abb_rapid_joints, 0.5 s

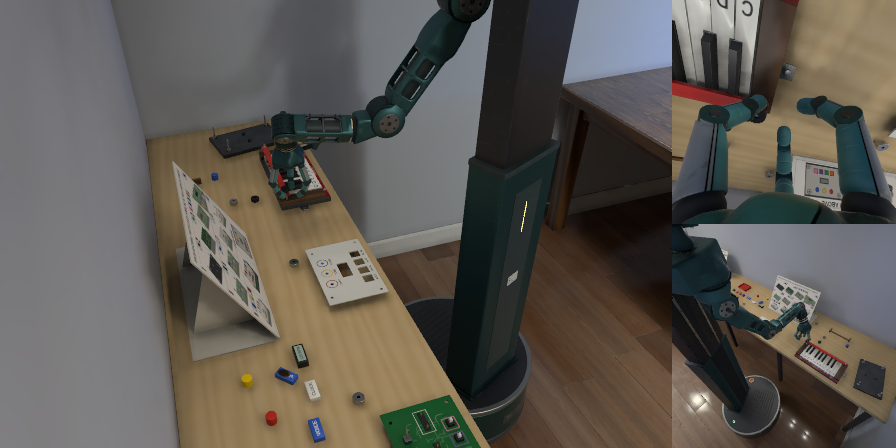R joints -60 27 71 -41 -101 -89, 364 346 73, 0 0 -100, -78 62 0, 40, tips 0 -33 154, 23 13 152, -23 13 152. Torso joints 756. Base. Camera -798 1176 954, 62 -53 -58, -67 -74 -3
MoveAbsJ [-59.7,27.3,70.6,-40.7,-101.1,-89.0], vmax, fine, tool0;
g_MoveTo 40.4;
Set_thumb [0.0,-32.6,154.3];
Set_index [22.9,13.2,151.9];
Set_middle [-23.0,13.3,152.1];
Set_torso [755.9];
Set_base [0.0,0.0,0.0];

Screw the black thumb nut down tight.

MoveAbsJ [-60.1,33.2,60.3,-40.0,-98.0,-85.8], vmax, fine, tool0;
g_MoveTo 34.7;
Set_thumb [0.0,-24.7,152.0];
Set_index [22.7,13.0,151.9];
Set_middle [-22.9,13.7,152.0];
Set_base [-0.2,0.0,0.0];
